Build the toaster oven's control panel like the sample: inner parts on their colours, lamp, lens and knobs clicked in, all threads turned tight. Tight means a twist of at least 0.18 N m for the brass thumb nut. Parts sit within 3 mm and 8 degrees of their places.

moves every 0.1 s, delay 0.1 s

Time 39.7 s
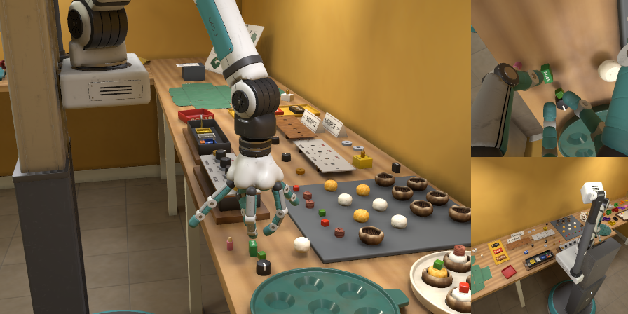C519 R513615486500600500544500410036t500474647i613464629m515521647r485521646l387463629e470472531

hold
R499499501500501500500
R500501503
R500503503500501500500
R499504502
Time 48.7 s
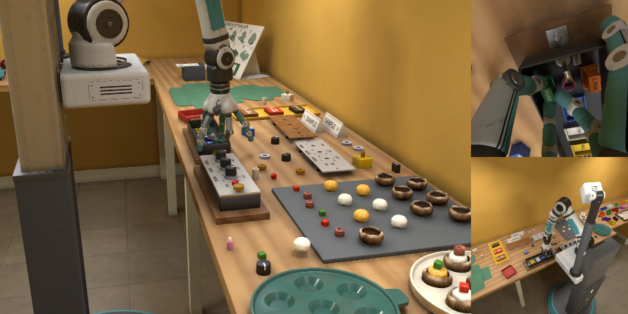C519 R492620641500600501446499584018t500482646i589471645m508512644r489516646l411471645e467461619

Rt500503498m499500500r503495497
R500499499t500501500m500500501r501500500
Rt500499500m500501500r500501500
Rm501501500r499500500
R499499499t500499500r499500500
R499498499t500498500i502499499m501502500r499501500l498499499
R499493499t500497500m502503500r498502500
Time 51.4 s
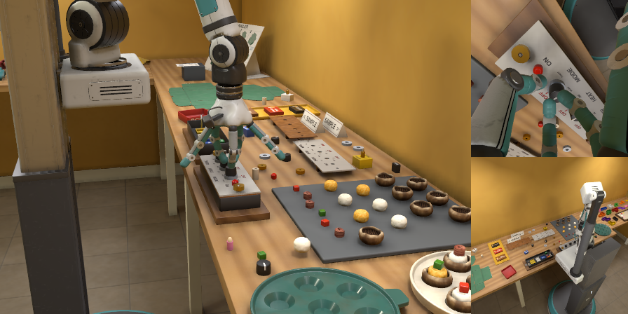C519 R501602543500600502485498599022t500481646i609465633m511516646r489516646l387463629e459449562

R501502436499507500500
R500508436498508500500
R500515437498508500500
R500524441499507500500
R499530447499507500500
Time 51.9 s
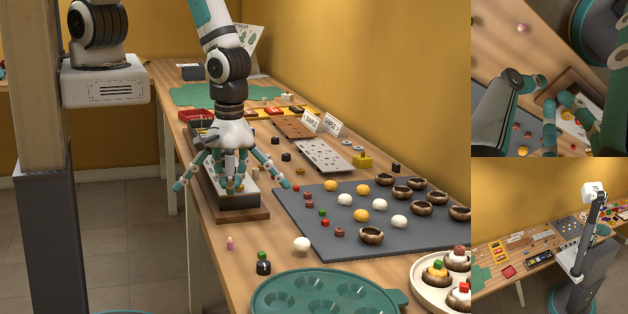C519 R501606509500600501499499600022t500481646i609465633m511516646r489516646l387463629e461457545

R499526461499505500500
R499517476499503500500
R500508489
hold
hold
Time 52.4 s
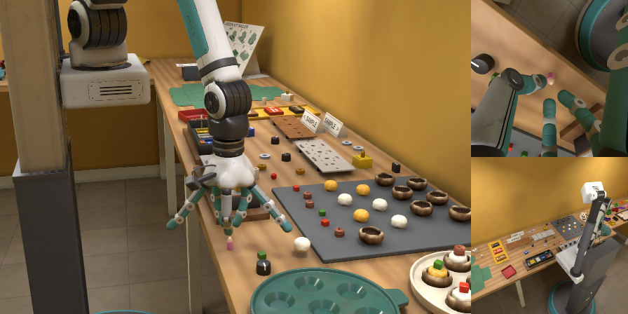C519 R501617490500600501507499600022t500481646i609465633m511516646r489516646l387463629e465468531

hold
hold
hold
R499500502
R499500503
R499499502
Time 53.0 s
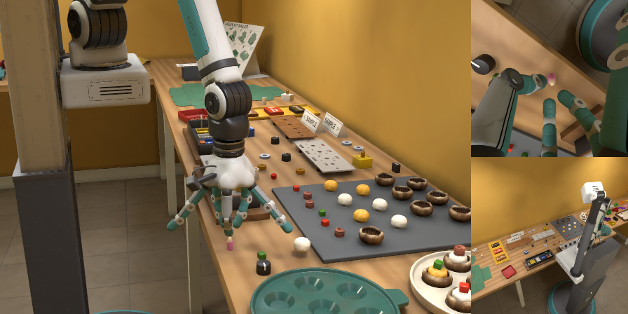C519 R501617490500600500507500600022t500481646i609465633m511516646r489516646l387463629e465468531

hold
hold
R499503502
R499507503
R500513503500501500500
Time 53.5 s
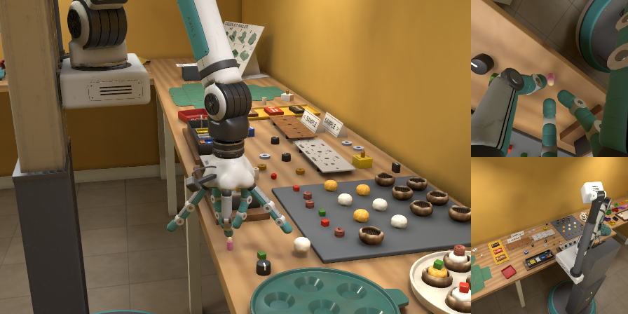C519 R501618491500600500507500600022t500481646i609465633m511516646r489516646l387463629e465469531

R500516502t500501500m499499500r501499500
R499515501m500499500
R499510501t500504498i503499497m498497498r502497498l503501503
R499505501t500502500i504498496m499498500r501498500l500501500
Rt500503501m498497501r502497501
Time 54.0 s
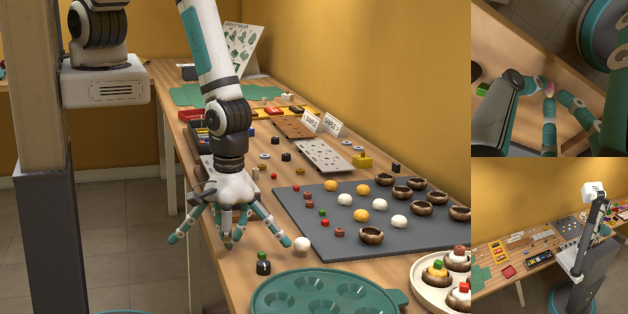C519 R501625491500600501508499600018t500483645i609465633m510514646r490514646l388463630e468473529

Rt500502501l499500499
Rt500504500m497496500r503496500
Rt500505500m496495500r504495500
Rm497495499
Rt500501499m499498498r501498498
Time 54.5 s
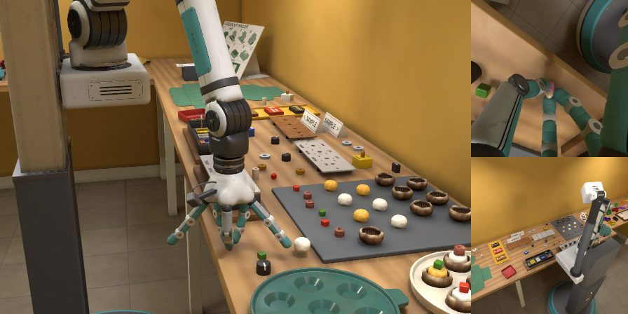C519 R501625491500600500508500600010t500487647i610464632m508510648r492510648l387464629e468474528

Rt500504496i501500499m497496496r503496496l503500502
R499495501t500508494i498501502m495494495r504494495l506502505
R500487503500501500500t500509495i495502504l506502505
R502476512500507500500t500508496i494502505r504495496l506502505
R503468525500514500500i494502505l506502505
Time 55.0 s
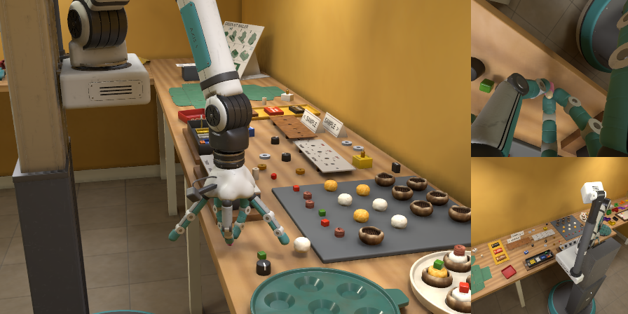C519 R501622492500600500510500600008t500488646i606465635m507509646r493510646l393465634e467472530

R505462540500523500500i494502505l506502504
R506461552500529500500i496501503l506502504
R505466559500532500500l506502504
R504474562500533500500l507502504
R503484563501533500500l507502504
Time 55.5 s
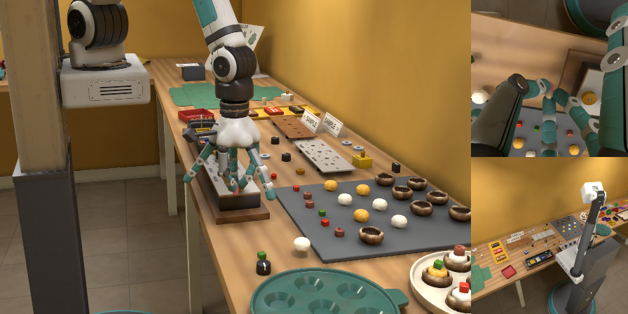C519 R504603517500600499555501583008t500488646i600467640m507510646r493510646l402468640e462455548

R502493563501532500500l507502504
R500498562501532500500l506502503
R498500562501533500500
R497500563501533500500
R495500563501533500500
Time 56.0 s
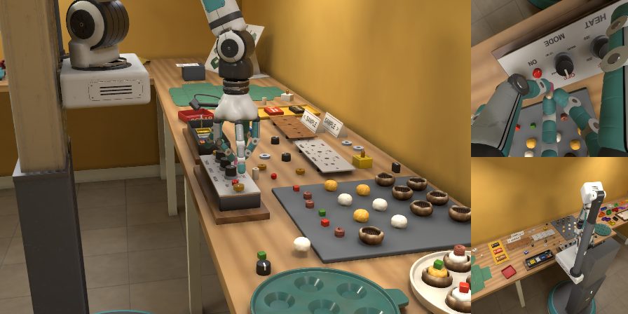C519 R504600551500600499593501536008t500488646i600467640m507510646r493510646l410471645e459448566

R494500561501532500500
R493500559501531499500
R492500559501531499500
R491500559501531500500
R489500558502531500500
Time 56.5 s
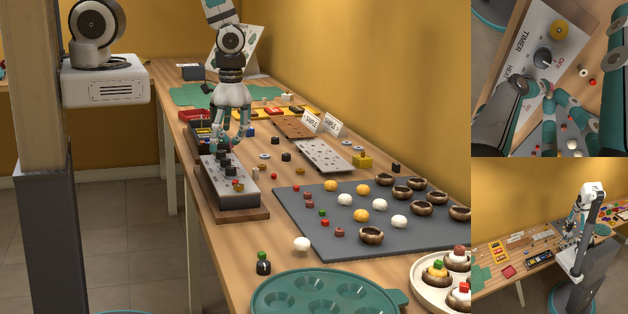C519 R500600583500600498598499478008t500488646i600467640m507510646r493510646l411471645e457446581

R488500558502532500500
R487500558501532500500
R486500558501531500500
R484500558501531500500
R483500557502531500500
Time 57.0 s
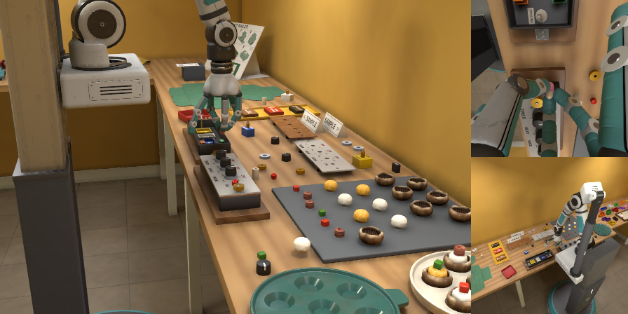C519 R493600615500600499569499428008t500488646i600467640m507510646r493510646l411471645e454446595

R484505553502530500500
R485513547501528500500
R488522536501523500500
R493530522501514500500
R497529509501507500500
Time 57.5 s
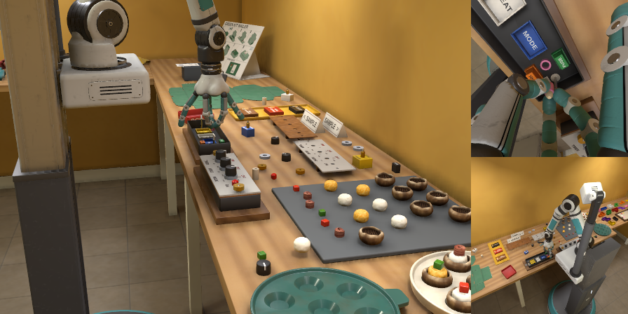C519 R486607639500600499527499404008t500488646i600467640m507510646r493510646l411471645e454450611

R498521502
R499511500
R499504499
hold
hold
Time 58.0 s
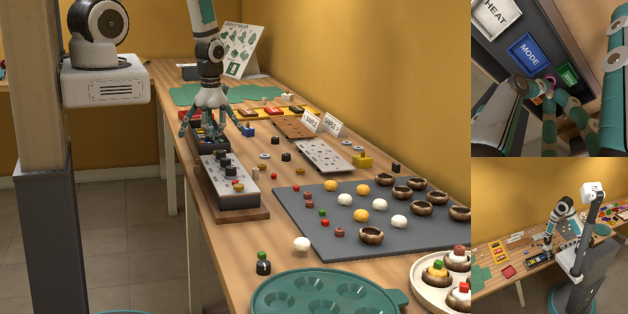C519 R485615641500600500523500403008t500488646i600467640m507510646r493510646l411471645e461456618

hold
hold
R500499497
hold
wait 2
R499500499t500513492i501500499m492491493r507491494l498499499
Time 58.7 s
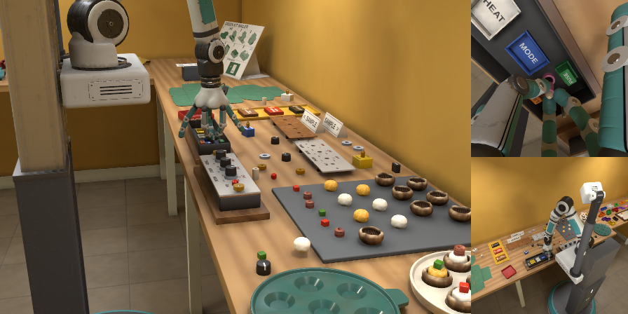C519 R485615640500600500523500403008t500488646i600467640m507510646r493510646l411471645e461456618

R499501499t500519487m488486488r510486490
R499502499501500500500l499500500
R499503500i502500499
R499503499m489485489r511486490l501501501
R499503499
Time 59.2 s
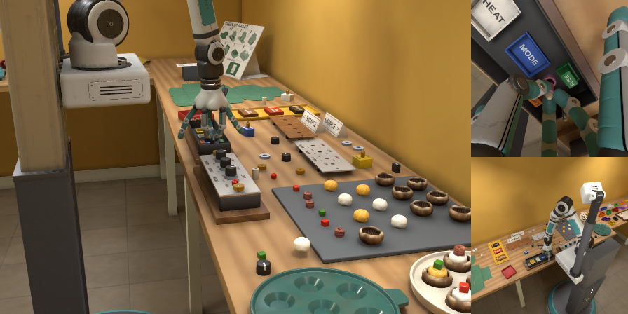C519 R485617640500600500523500403007t500489645i598468642m506510646r493509646l409471644e462457618

R499504499
R499504499
R499504499
R499504499
R500503499
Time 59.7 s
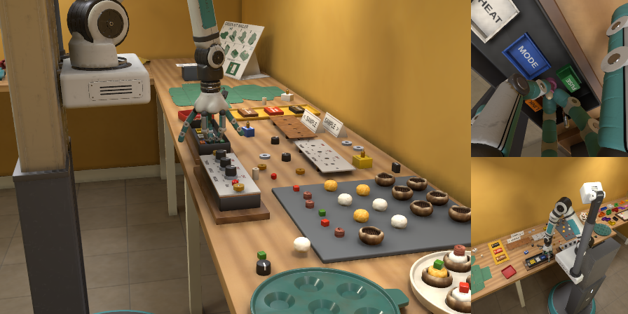C519 R485619640500600500523500403007t500489645i600468640m507509646r493509646l410471645e463459620

R500501499
hold
hold
R499500499
R499502499
R499504499
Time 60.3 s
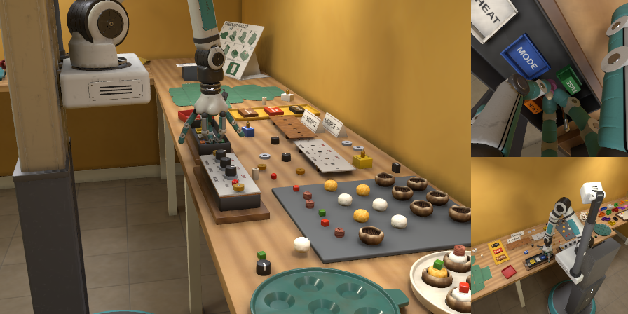C519 R485620640500600500523500403007t500489645i600468640m507509646r493509646l410471645e464460621

R499506499
R499509499
R499511499r511485488l501500500
R499512499
R499513499
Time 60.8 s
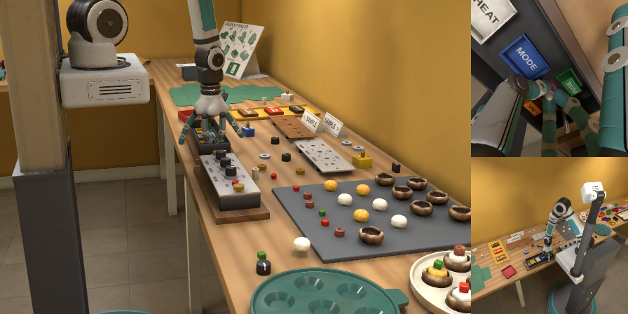C519 R485621640501600501523500403006t500489645i600468640m506509645r493509645l411471645e464460621

hold
R499512500
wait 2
R499508500
R499504500
R499500500
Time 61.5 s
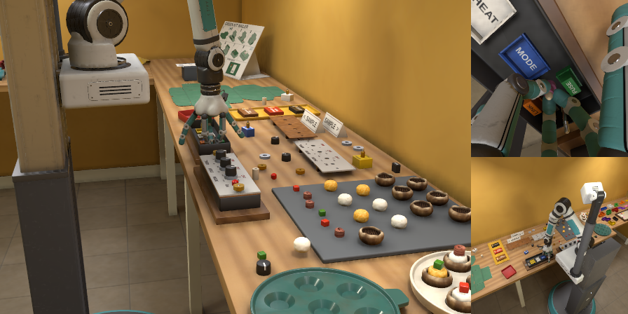C519 R485621640501600500523500403006t500489645i600468640m506509645r493509645l411471645e464460621

R499497499
R499497499
hold
hold
Rt500509495m494492495r506492495
R499499499t500501500m499500500r500499500
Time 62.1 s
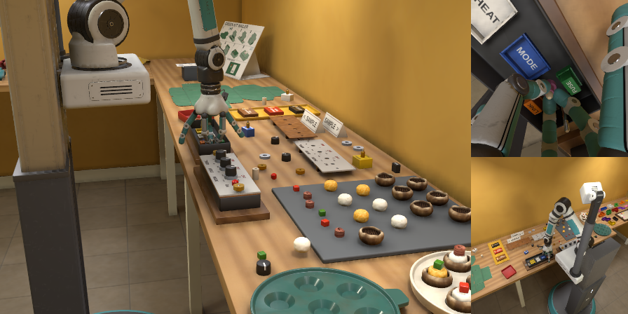C519 R485620640500600500523500403008t500488645i600468640m507510646r493510646l411471645e464460621

R499500499t500499500m500501500r500501500
hold
Rt500500499m500500499r500501499
R500499499t500499499m500501499r499501499
R500495499t500498499m501502499r499501499
R499488499r499501500
R499479499m501501500
R499472499t500498501i506498495m502503501r498503501l489496494
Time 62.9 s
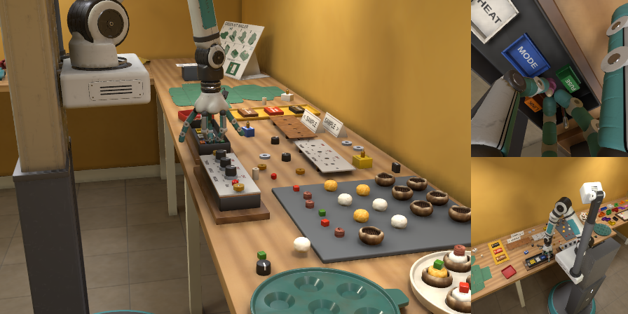C519 R485618640500600500523500403013t500485645i600468640m508512646r491512645l411471645e463458619

R502473498500499500500t500497502i509497493m502503501l484495491
R507479497500496500500i507498495l484495490
R518488494500491501500t500498501i505498496m501501500l488496491
R530495491500486501500i504498496r499501500l491497492
R544499489500481500500t500499500i505498495
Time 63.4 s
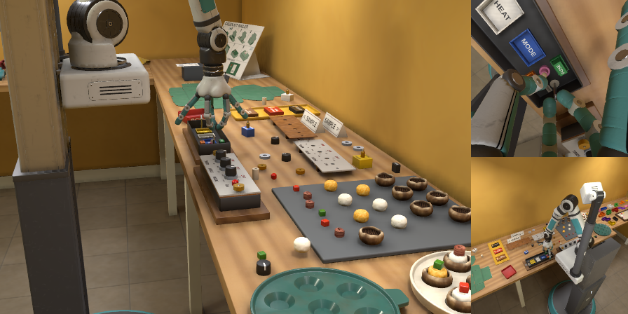C519 R489607639500600501530501405020t500482646i607466635m510515647r490515646l394466635e457451611

R552500486500478499500l496499497
R556500484500476499500i507498494l498499498
R556499484500476500500
R557499485500476500500i504499496
R557499485500476499500i503499497l497499497
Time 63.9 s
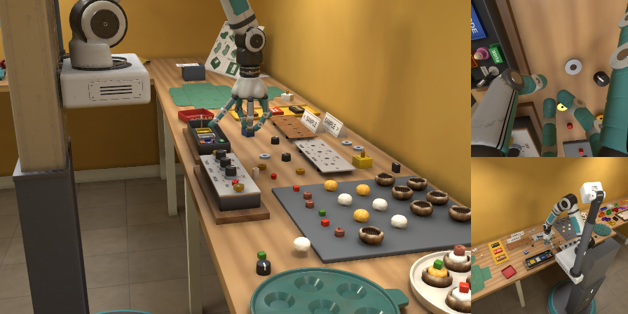C519 R516606633499600501565501424021t500481646i611464631m511515646r489515646l389464631e470457607

R556499484500477499500l496499496
R556499484500477499500
R556499485500476499500l496499496
R556499485499476499500
R556499484499476499500
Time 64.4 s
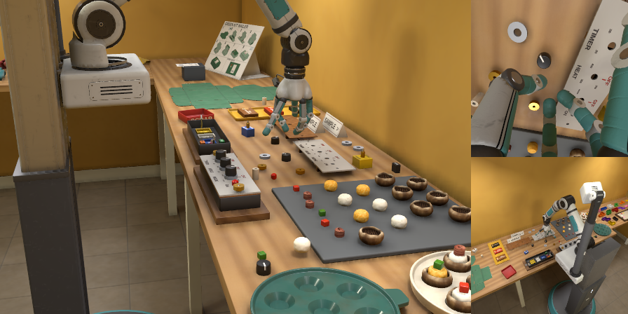C519 R548606625499600501591501459022t500481646i612464630m511515646r489515646l390464632e484468603

R556500484500476499500
R556500485500477499500
R555500485500477499500
R551504486500477499500
R546509488500479499500
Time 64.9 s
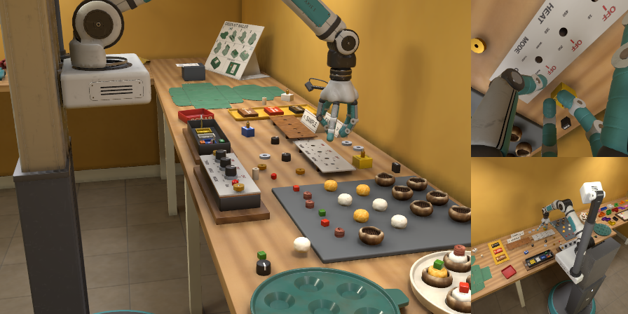C519 R578607617499600500600501503022t500481646i612464630m511515646r489515646l389464631e497485599

R533511491500485499500
R520510494500491499500
R508505497500496499500
hold
hold
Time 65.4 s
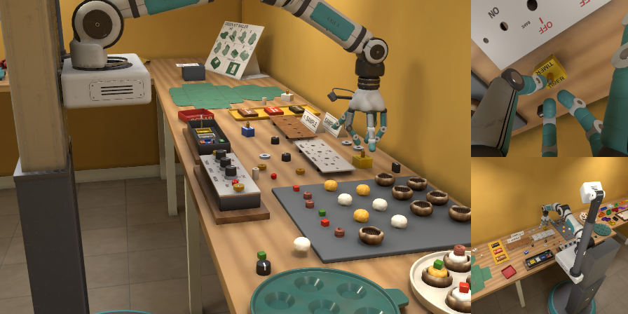C519 R594612613499600499596501527022t500481646i612464630m511515646r489515646l389464631e505502597

hold
R500502500
R500507500501500500500
R499513500
R499517499501500499500t500501500i501500499m500499500r501499500l498499498
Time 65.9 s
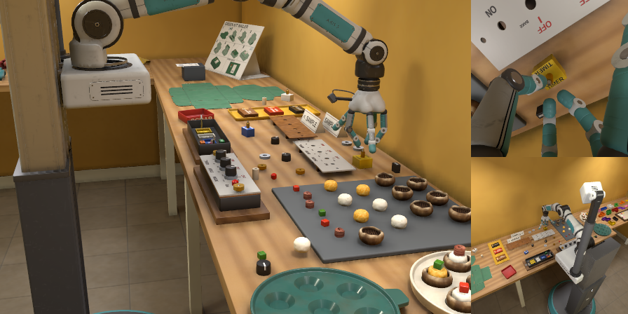C519 R594614614499600500596501527022t500481646i612464630m511515646r489515646l389464631e505504597

R499515499r500499500
R499509499t500504498i499500500m498497498r502497498l500500499
R499504499t500502500i502499498m499498500r501498500l498499498
Rt500504501m498497501r502497501
R499500500l497499497
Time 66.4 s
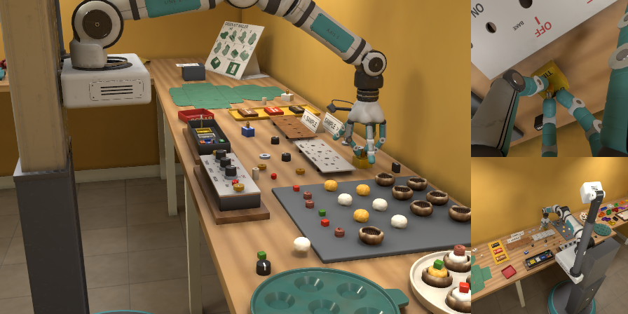C519 R594620614500600501596500527017t500484645i609465633m510513645r490513646l390464632e506507597

Rt500504500m497496500r503496500
Rt500506500m496495500r504495500
R499499499
Rt500502498m498498498r502498498
R499499499t500506495i498500501m496495495r504495495l499500499
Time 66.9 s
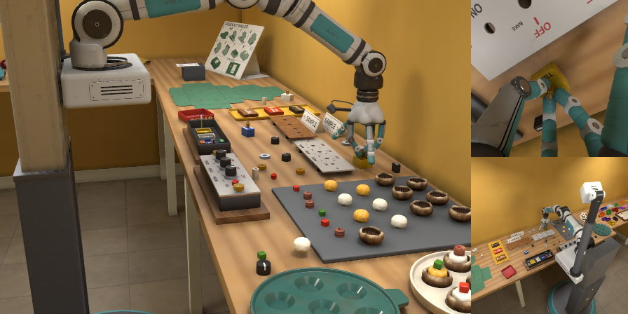C519 R594620614500600501596500527009t500488648i613463629m508510648r492510648l390464631e506507597

R499494499t500510492i495502504m494492493r506492493l503501502
R499487499t500511493i493503506m494492494l506502505
R499476499i494502505l506502505
R499467499i496501503l504501503
R497465496
